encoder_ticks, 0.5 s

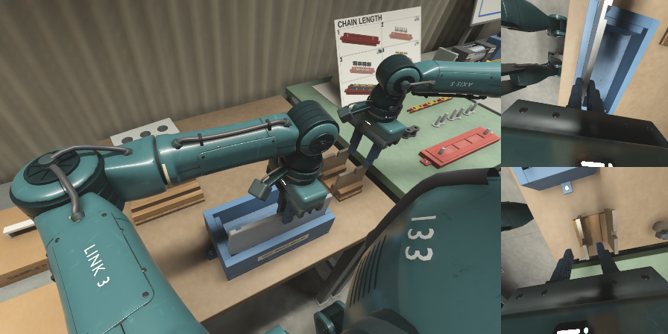R joints 82 67 -84 126 -93 90 -27, 363 -258 138, 0 0 -100, 100 -7 0, 44. L joints 86 15 -89 117 87 -95 8, 313 6 143, 1 6 -100, 100 -7 1, 10. Torso joints 407. Base. Camera 107 212 572, 59 -36 -72, -50 -87 2
2979,2806,1093,3477,986,3078,1738,44,3028,2221,1040,3384,3037,962,2141,10,407,0,0,2048

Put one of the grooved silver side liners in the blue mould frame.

2978,2806,1093,3479,985,3077,1739,44,3013,2249,1050,3403,3025,990,2129,0,407,0,0,2048
